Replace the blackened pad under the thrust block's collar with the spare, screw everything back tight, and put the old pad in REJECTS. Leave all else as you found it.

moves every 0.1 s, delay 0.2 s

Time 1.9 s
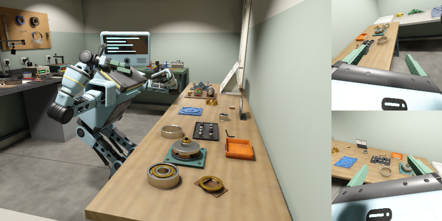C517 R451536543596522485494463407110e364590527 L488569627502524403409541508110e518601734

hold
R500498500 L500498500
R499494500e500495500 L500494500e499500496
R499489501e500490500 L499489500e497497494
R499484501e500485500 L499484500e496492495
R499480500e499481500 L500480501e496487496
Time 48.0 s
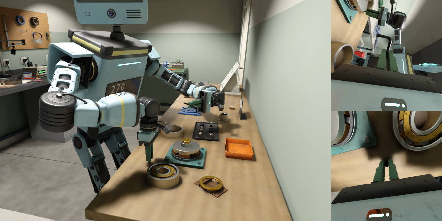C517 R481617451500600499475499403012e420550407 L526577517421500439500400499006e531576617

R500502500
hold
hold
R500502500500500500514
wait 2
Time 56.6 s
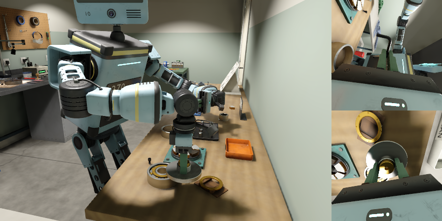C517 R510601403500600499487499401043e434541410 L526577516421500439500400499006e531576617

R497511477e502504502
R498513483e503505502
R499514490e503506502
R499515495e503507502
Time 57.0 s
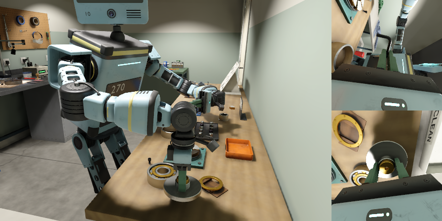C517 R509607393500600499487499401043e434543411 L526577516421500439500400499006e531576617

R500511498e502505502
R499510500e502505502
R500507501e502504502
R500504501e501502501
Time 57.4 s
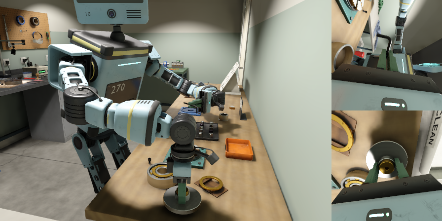C517 R508616391500600499487499401043e436547412 L526577516421500439500400499006e531576617

R500501501e501501500
R499499501
hold
hold
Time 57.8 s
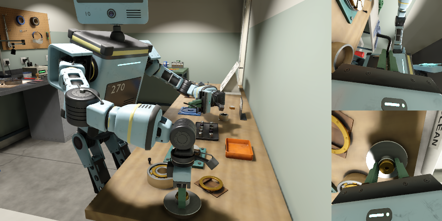C517 R509618391500600499488499401043e436548413 L526577516421500439500400499006e531576617

R500502501501500500519
hold
hold
hold
R499499499500500500500
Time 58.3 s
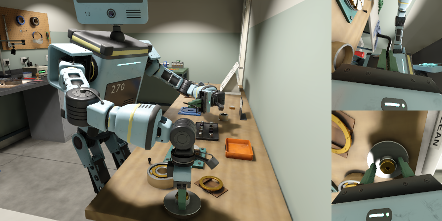C517 R509618391500600499488499401062e437548413 L526577517421500439500400499006e531576617

R498494499
R499486501500499500500
R500477505501498499500
R502475513502494498470
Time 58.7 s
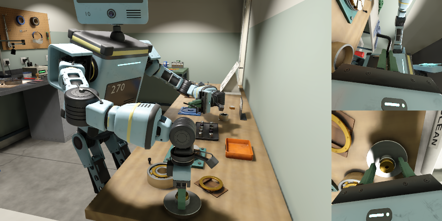C517 R508616391500600499488499401062e436548412 L526577517421500439500400499006e531576617

R505479523503490497500
R507483532504487495500
R508486538504484494500
R508489540504483494500
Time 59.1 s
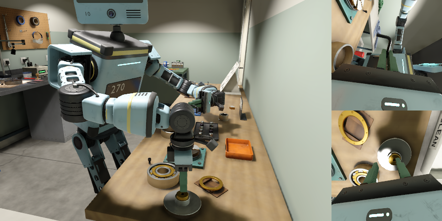C517 R511606400505600504501504400034e432544410 L526577517421500439500400499006e531576617

R508491541504483493500e497498498
R508492541504483492500
R509493541504483492500
R509495542504483492500
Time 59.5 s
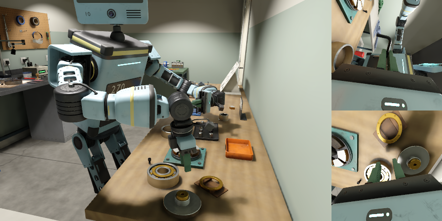C517 R514602418514598511527507404032e431544409 L526577517421500439500400499006e531576617

R509496542503483491500
R509496541503483491500
R509497541502483490500
R508499539502484490500
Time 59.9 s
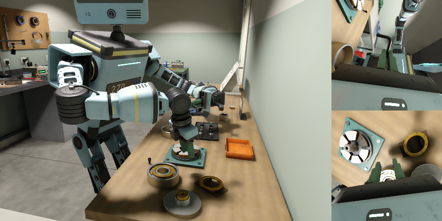C517 R518600434521596519549507413032e431545410 L526577517421500439500400499006e531576617

R508500536502486491500
R506501528501489493500
R503502518501493495500
R502502508
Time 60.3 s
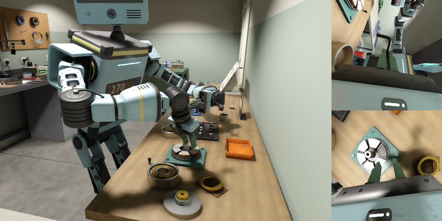C517 R522600450528592527568501426032e433549411 L526577517421500439500400499006e531576617

R501501503500499499500
R500501501500499500500
hold
R500500500
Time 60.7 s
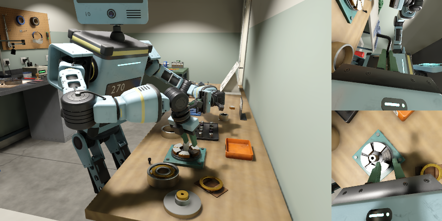C517 R523600453530591529571499430032e434550412 L526577517421500439500400499006e531576617

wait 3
R502505501
R504510502
R504514504
R505515504500501500500
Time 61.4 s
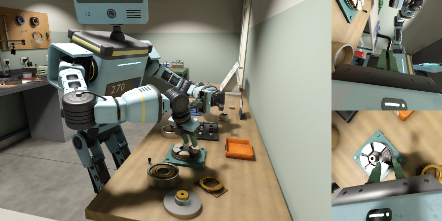C517 R523603454530591529571499430032e435551413 L526577517421500439500400499006e531576617

R505515504
R505514505
R505513504
R504511503
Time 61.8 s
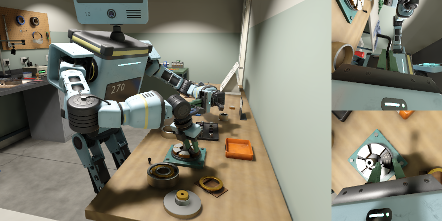C517 R525608456530591529571499429032e436554414 L526577517421500439500400499006e531576617

R503507502
R502505501
hold
R500501500
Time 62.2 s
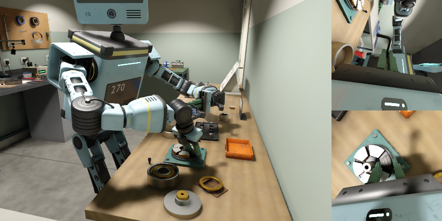C517 R527612457530591529571499429033e438556416 L526577517421500439500400499006e531576617

R500500500500500500467
hold
hold
hold
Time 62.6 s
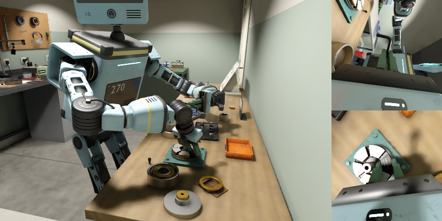C517 R527613457529591529571500430029e438556416 L526577517421500439500400499006e531576617

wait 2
R501498499
R500494499e500494498
R500485500e500489496
R501476499e500488496
R503472498500502500500e502488498
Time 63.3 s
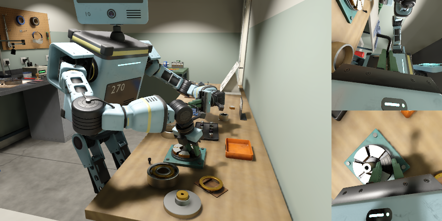C517 R527612457529591529571500430029e439555416 L526577517421500439500400499006e531576617

R509472495500504500500
R519485491500509500500
R528500486500513500500
R535512481500517500500
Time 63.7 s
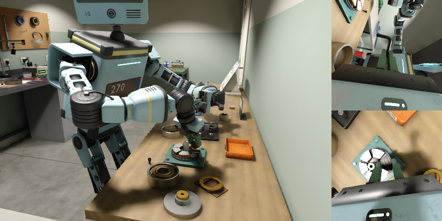C517 R529600455531591528567499426029e441550416 L526577517421500439500400499006e531576617

R539518479500519500500
R539523479500519500500
R536523481500517499500
R528524485500513499500
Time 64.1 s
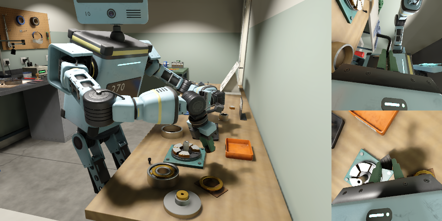C517 R544606447536591519547500412029e451552423 L526577517421500439500400499006e531576617

R519524489500509499500
R509519494500505499500
R503513498
R500507500
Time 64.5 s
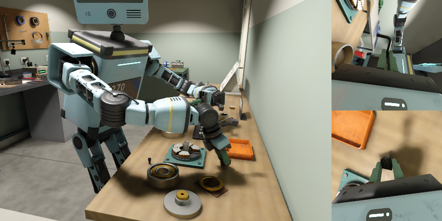C517 R555616441540591513531500405029e457556430 L526577517421500439500400499006e531576617

hold
R500501500
hold
hold
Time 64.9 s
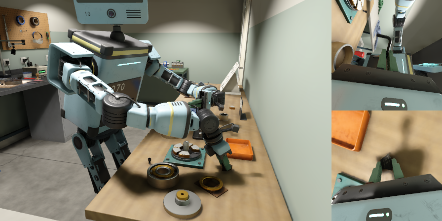C517 R555619441540591512530499405029e457557431 L526577517421500439500400499006e531576617

R500501500500500500513 L500498500
R500500500 L500495500
R498496499 L500494500
R495490499 L500495500
R493480498 L500497500
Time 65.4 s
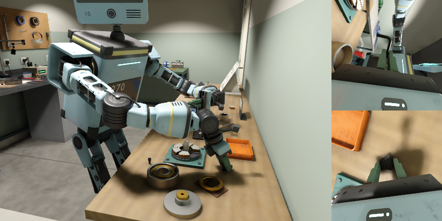C517 R555619441540591512530499405042e458557431 L526576517421500439500400499006e531576617

R493471498
R495463498
R497460499
R498457499
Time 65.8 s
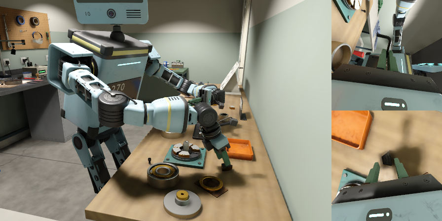C517 R553611440541591512530499405042e455553427 L526574517421500439500400499006e532575617

R499456500499500500500
R499459500
R500462501
R500472500
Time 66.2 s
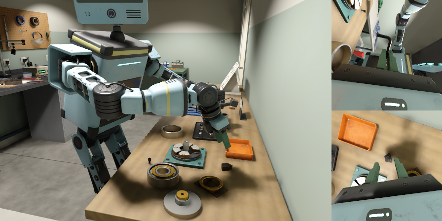C517 R552590440541591511530498405042e454543423 L526574517421500439500400499006e532575617

R500482500
R500492500
hold
R500500500
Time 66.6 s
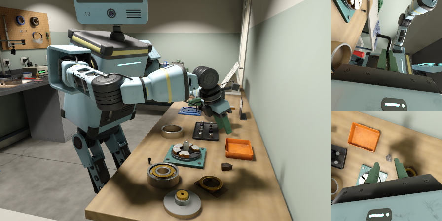C517 R552580440541591511530499405042e454539423 L526575517421500439500400499006e532575617

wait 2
B500502502
B500504505
B501507508
B502510511
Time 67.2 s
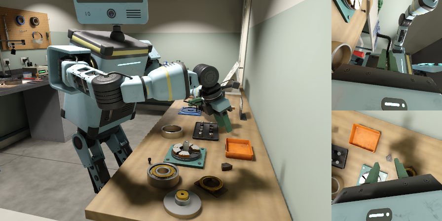C517 R552579440541591512530499405042e455538423 L526574517421500439500400499006e532575618

B502513514
B502516517
B502518520
B502520523
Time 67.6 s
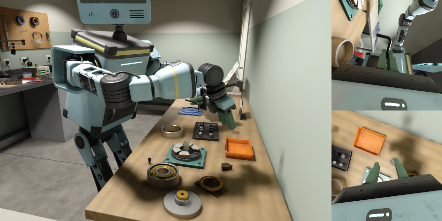C517 R559579449540591513534499406042e464538429 L530575525423500436500400499006e532575627

B503523526
B503526529
B503528531
B503529534
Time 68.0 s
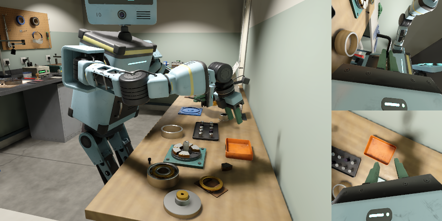C517 R571579467539591516540499409042e479538441 L537574540428500430500400499006e531575643

B504531536
B504534538
B504535539
B504536540
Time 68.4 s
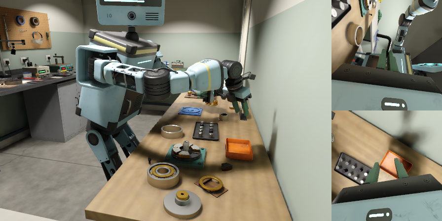C517 R585579490538591520549499413042e493538453 L544574559435500424500400499006e529575659

B504538542
B504538543
B504539544
B504540545
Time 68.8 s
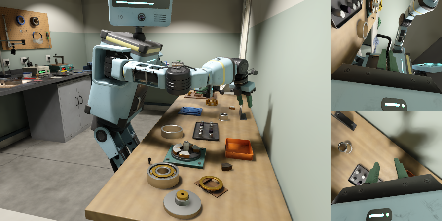C517 R600579522535591524559499419042e513538475 L551574587445500417501400499006e524575684

B504540545
B504540546
B504540545
B504539545
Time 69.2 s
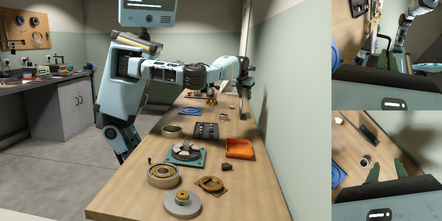C517 R611579561531591528569499428042e531538502 L554575618456500410501400500006e514575711

B504539544
B504538543
B504538542
B504537542
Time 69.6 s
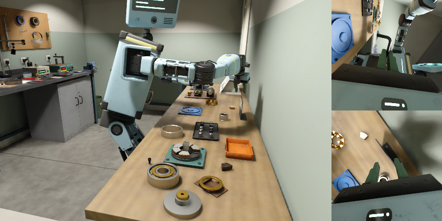C517 R617579600527591532578499438042e546538531 L553575649469500405501400500006e501575735

B504535540
B503534538
B503532536
B503530534
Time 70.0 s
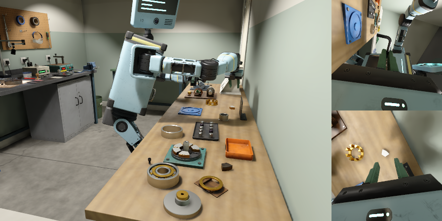C517 R618579637523591535586499448042e556538559 L548575677481500402501400500006e485575757

B504528532
B504526529
B503524527
B502521524
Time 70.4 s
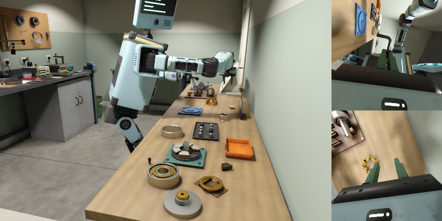C517 R615579667519591538590499457042e562538584 L541574700491500400501400500006e471575773

B502518521
B502516518
B502513514
B502510512
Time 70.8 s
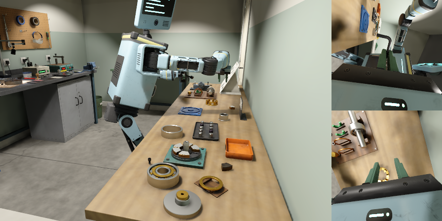C517 R611579689516591539593499464042e564538602 L535574716499500400501400500006e460575783

B501508509
B500505505
hold
hold
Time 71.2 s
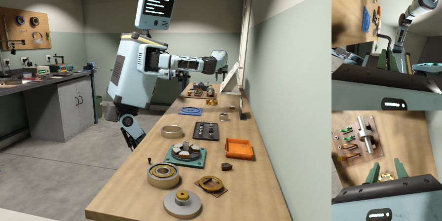C517 R609579700515591540595499468042e565538611 L532575724503500400501400500006e454575788

hold
hold
hold
R501501494499499500500
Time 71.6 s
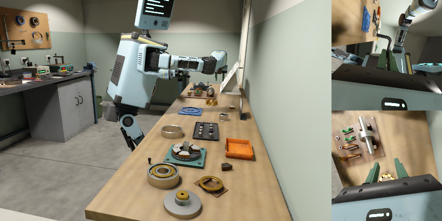C517 R609579700515591540595499468042e565538611 L531574724503500400501400500006e453575788

R503502485499497500508
R505504472498494500500
R506506462496492500500
R507508456496490500500
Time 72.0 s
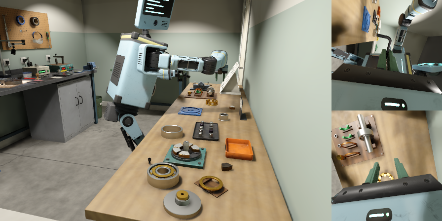C517 R609580696513591539596498471050e565539606 L531574724503500400501400500006e453575788

R508510453496489500500
R508512451496489500500
R508514451495489500500
R508516452496489500500
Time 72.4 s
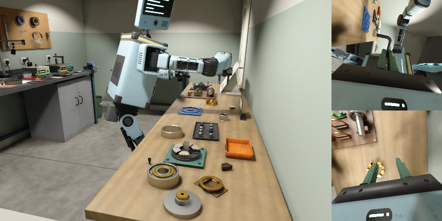C517 R612584676508593535599497486050e564540593 L531574724503500400501400500006e453575788

R508517453496490500500
R508520453496490501500
R508520455497490501500
R507520458497490501500
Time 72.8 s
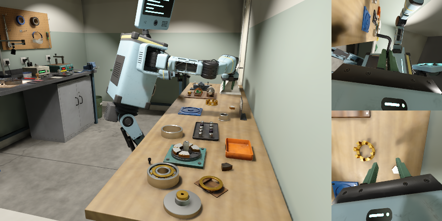C517 R615590658503595531600497500050e562542585 L531574724503500400501400500006e453575788

R506518463497491501500
R505514473498494500500
R503509483499496500500
R502504492
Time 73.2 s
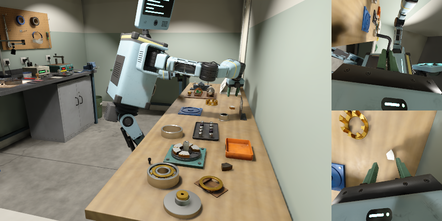C517 R618599638497597526599499516050e559545577 L531574724503500400501400500006e453575788

hold
R500500500
hold
R500500500
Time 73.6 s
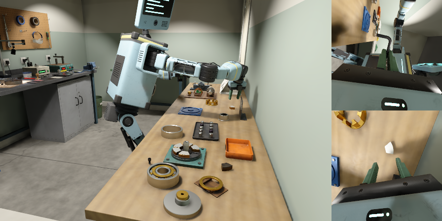C517 R619601635496597525598499518050e559545576 L531574724503500400501400500006e453575788

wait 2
R501504504500499500496
R503510508
R504518513500499500500
R505523516499498500500
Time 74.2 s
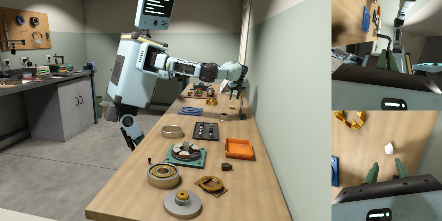C517 R619602636496597525598499519046e559546578 L531574724503500400501400500006e453575788

R504527516
R502527513
R500523508
R500517505501500500500
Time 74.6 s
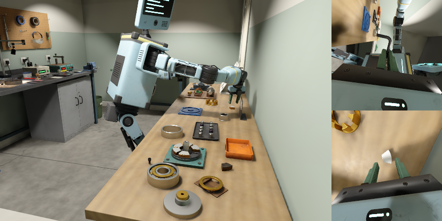C517 R621612642495597524598500521046e561549585 L531575724503500400501400500006e453575788

R500511503
R499507502
hold
hold
